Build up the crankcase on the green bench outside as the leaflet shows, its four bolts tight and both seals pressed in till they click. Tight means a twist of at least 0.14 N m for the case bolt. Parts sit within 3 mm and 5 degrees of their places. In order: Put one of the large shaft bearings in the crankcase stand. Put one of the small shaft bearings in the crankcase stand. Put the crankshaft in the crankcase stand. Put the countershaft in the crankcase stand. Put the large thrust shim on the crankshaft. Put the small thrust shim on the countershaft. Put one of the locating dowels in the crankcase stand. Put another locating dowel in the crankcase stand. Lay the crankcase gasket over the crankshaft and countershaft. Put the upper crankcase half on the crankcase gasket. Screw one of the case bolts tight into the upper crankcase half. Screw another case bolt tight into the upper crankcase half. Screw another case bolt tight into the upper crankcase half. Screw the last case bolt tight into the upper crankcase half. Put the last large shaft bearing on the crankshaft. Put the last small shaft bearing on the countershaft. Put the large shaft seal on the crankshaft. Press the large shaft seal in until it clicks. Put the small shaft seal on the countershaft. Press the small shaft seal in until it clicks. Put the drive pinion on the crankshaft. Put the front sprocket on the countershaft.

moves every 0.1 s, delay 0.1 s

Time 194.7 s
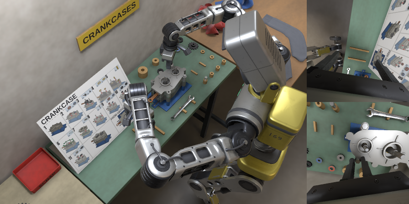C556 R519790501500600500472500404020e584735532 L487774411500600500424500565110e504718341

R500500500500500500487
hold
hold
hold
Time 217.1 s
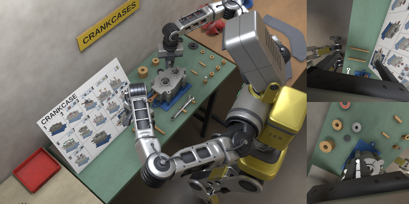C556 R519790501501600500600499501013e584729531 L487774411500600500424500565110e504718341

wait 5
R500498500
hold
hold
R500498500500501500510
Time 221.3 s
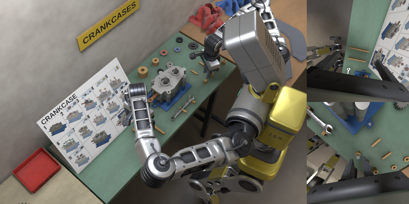C556 R565803498500600500467500595025e620738543 L487774411500600500424500565110e504718341

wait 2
R500503500
R500506500500499500500
R500510500
R500513500e498502500
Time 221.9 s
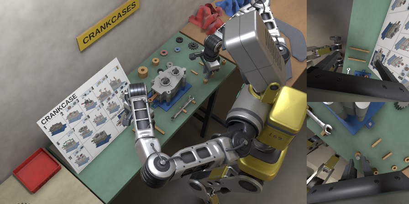C556 R565805498500600500467500594025e620739543 L487774411500600500424500565110e504718341

R500512500e499501501
R500507501
R500504500
hold
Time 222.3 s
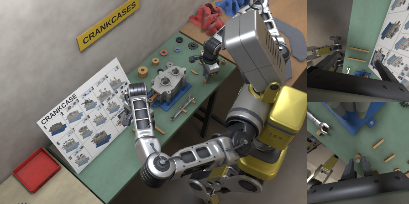C556 R565809498500600500467500594025e619740543 L487774411500600500424500565110e504718341

R500500500
R500499500500500500482
hold
R500500500
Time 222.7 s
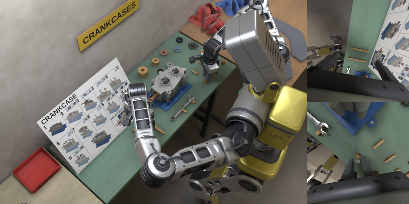C556 R565809498500600500467500594013e619740543 L487774411500600500424500565110e504718341

hold
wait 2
R500495500
R500488500500499500500
R500479500500495500500
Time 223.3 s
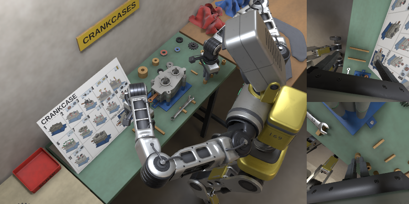C556 R565809498500600500467500594012e619740543 L487774411500600500424500565110e504718341

R498473499500489500500
R493472496500478500500
R488475491500468499500
R483480487500464499500e476487498
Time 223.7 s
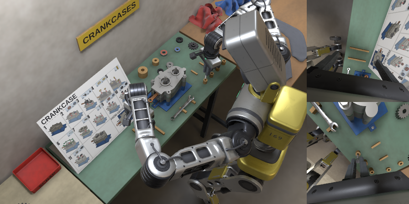C556 R563798497500600500450500587012e619736543 L487774411500600500424500565110e504718341

R479484485500463500500
R478486484500463500500
R477487484500463500500
R477487484500463501500
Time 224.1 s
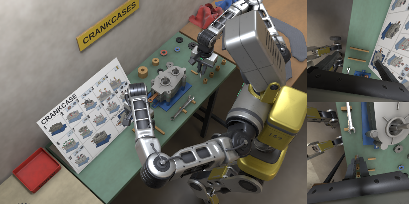C556 R555790491501600500412500547012e606731541 L487774411500600500424500565110e504718341

R477487484500463501500e473492490
R478487484500463500500e474490489
R477486484500462500500
R477487484500462500500
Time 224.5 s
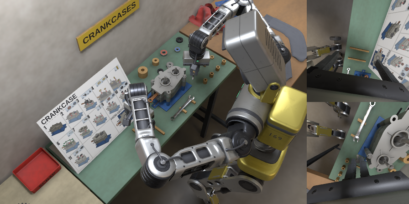C556 R545784484500600500400500493012e594728536 L487774411500600500424500565110e504718341

R477488483500463500500
R477488483500463500500
R477489483500463500500
R476490483499463501500e478498484
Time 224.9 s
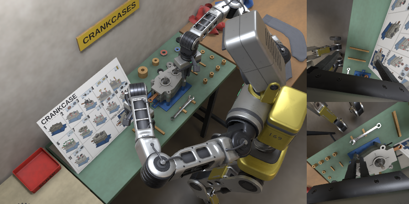C556 R535779476501600501420501440012e582727530 L487774411500600500424500565110e504718341

R476491483499463501500e479495482
R476492483500463500500
R476495483500462500500
R479504485500463501500
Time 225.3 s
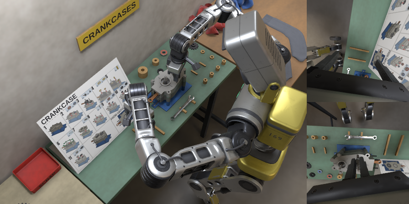C556 R525775468501600500464500407012e572726522 L487774411500600500424500565110e504718341

R484512489500466501500
R491514494500478500500
R497512498500490500500
R500507500
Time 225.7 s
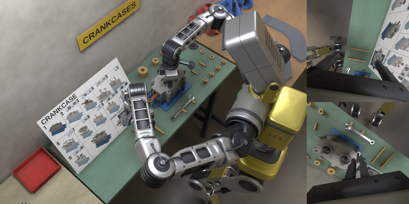C556 R517778463500600500511500401012e566730516 L487774411500600500424500565110e504718341

hold
R500500500
hold
hold
R500501500500499500500
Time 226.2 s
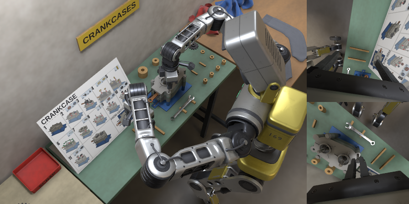C556 R517780463500600500513500401012e566731516 L487774411500600500424500565110e504718341

R500502499
R500505499
R500507500
hold
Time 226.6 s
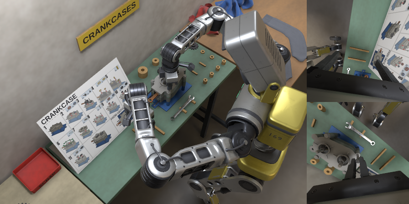C556 R517782463500600500514500401012e566731516 L487774411500600500424500565110e504718341

hold
R500500500
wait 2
R500504500
R500508500e500500500
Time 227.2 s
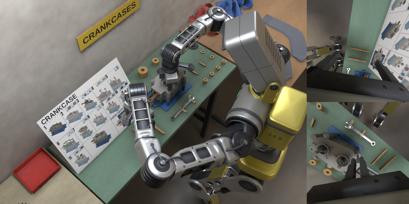C556 R517783463500600500514500401012e566732516 L487774411500600500424500565110e504718341

R500513500
R500515500
R500513500
R500509500
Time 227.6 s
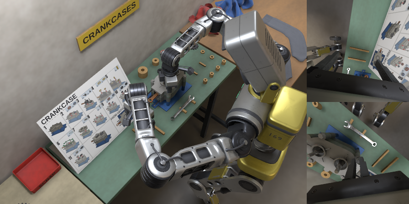C556 R517788463500600500514500401012e566734516 L487774411500600500424500565110e504718341

hold
hold
R500502500500523500500
R500502500500545500500
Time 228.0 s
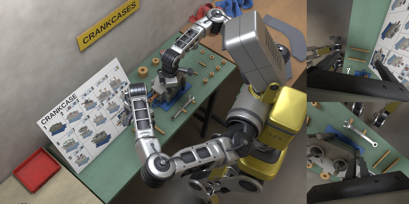C556 R517789463500600500510500400012e566735517 L487774411500600500424500565110e504718341

R500502500500553500500e500498500
R500502499500554500500
R500502499500554500500
R500502499500554500500e500495499
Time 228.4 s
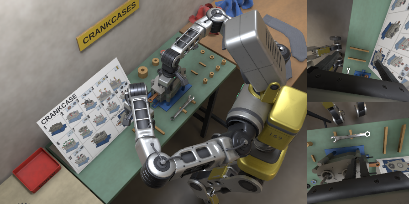C556 R517789463500600500436500423012e566734517 L487774411500600500424500565110e504718341

R500502499500555500500
R500502499500555500500
R500502499500554500500
R500501499500554500500e500495499
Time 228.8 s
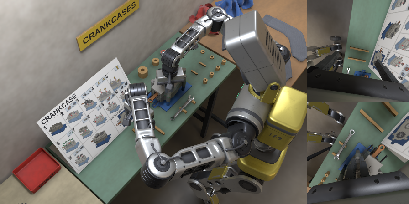C556 R517789463500600500400500493012e566733517 L487774411500600500424500565110e504718341

R500501499500554500500
R500501499500554500500
R500501499500554500500
R500501499500554500500e500495499
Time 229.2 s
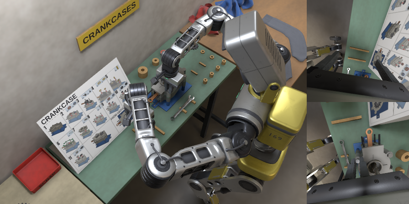C556 R518790463500600500427500568012e566731516 L487774411500600500424500565110e504719341

R500501499500554500500
R500501499500554500500
R500501499500554500500e500495499
R500501499500554500500
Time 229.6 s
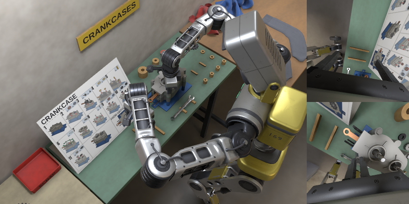C556 R518790463500600500499500600012e566729516 L487774411500600500424500565110e504718341

R500501500500553500500
R500501500500553500500e500493498
R500501500500554500500
R500501500500554500500
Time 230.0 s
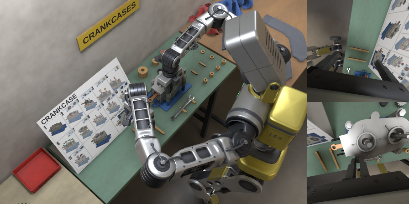C556 R518790463500600500572500570012e566727516 L487774411500600500424500565110e504718341

R500501500500554500500
R500501500500554500500e500493498
R500501500500554500500
R500501500500550500510
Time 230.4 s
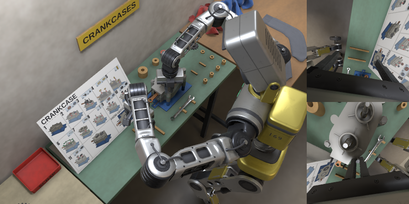C556 R517790463500600500600500495012e566724515 L487774411500600500424500565110e504718341

R500501500500531500508
hold
R500500500500494500500
R500502500500482500500
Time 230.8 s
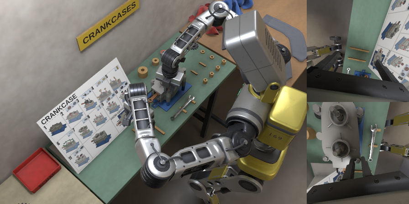C556 R518790463500600500592500460020e566723515 L487774411500600500424500565110e504718341

R499502500500468500500e500501500
R500500500500455500500
R500499500500449500500
R500500500500448500500
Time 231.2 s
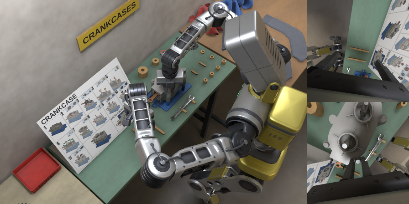C556 R517790463500600500599500513020e566724515 L487774411500600500424500565110e504718341

R500501500500448500500
R500500500500448500500e500503501
R500500501500448500500
R500500500500448500500
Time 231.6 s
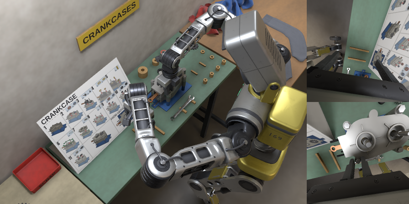C556 R517790463500600500561500579020e566727516 L487774411500600500424500565110e504718341

R500501500500449500500
R500500500500449500500e500504501
R500500500500448500500
R500500500500448500500e500502500
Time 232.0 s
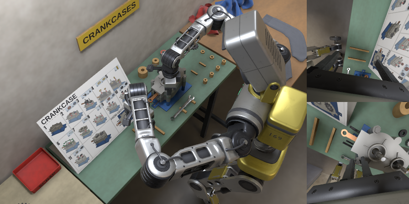C556 R517790463500600500488500599020e566730516 L487774411500600500424500565110e504718341

R500500500500448500500
R500500500500448500500
R500500500500448500500e499501499
R500500500500448500500
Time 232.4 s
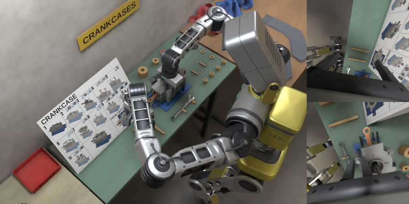C556 R517791463500600500421500561020e566732517 L487774411500600500424500565110e504718341

R500500500500448500500
R500500500500448500500
R500500500500448500500
R500500500500448500500e500499500
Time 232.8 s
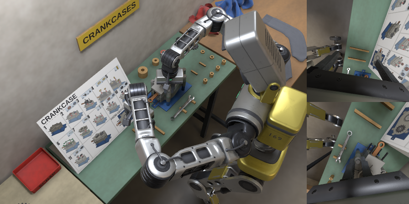C556 R517790463500600500401500487020e566733517 L487774411500600500424500565110e504719341

R500500500500448500500
R500500500500449501500
R500500500500449501500
R500500500500448500500
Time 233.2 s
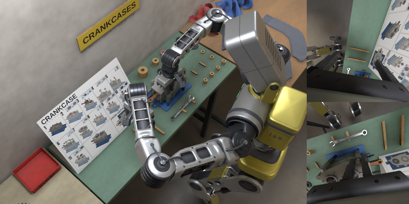C556 R517790463500600500438500421020e566734517 L487774411500600500424500565110e504718341

R500500500500448500500e499500499
R500500500500452500500
R500500500500470500500
R500500500500489500500
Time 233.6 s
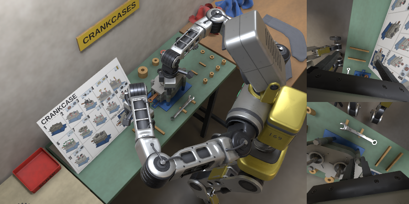C556 R518790463500600500506500400020e566735517 L487774411500600500424500565110e504718341

hold
R500500500500500500487
hold
hold
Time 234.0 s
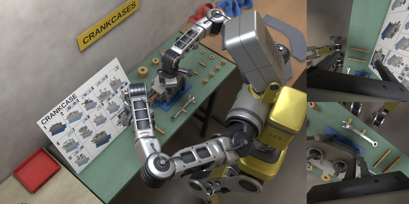C556 R517790463500600500510500401013e566735517 L487774411500600500424500565110e504718341

hold
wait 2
R500500500500523500500
R500500500500545500500
R500500500500552500500e500495499
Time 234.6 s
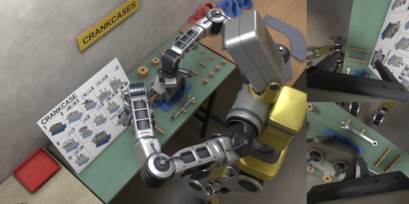C556 R517790463500600500496500400012e566735517 L487774411500600500424500565110e504718341

R500500500500553500500
R500500500500553500500
R500500500500553500500
R500500500500554500500e499496499
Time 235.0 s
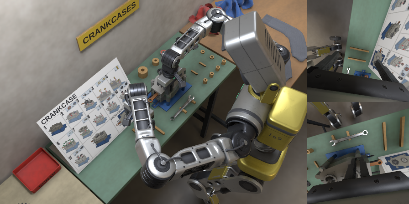C556 R517790463500600500426500433012e566734517 L487774411500600500424500565110e504719341

R500500500500554500500
R500500500500553500500
R500500500500553500500e500496499
R500500500500553500500
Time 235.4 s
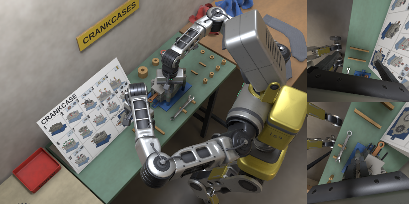C556 R517790463500600500400500507012e566733517 L487774411500600500424500565110e504718341

R500500500500553500500
R500500500500553500500e500495499
R500500500500554500500
R500500500500554500500
